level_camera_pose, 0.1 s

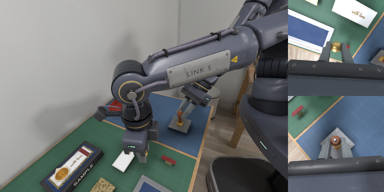R 116 385 421, -57 79 -23, -35 2 94, 23. L -37 338 222, 0 100 0, 22 0 98, 24. Base. Camera 456, -6 55 83, 99 11 0
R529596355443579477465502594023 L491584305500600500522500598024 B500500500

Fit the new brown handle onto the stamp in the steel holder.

R529596355443579477465502594040 L491584305500600500522500598013
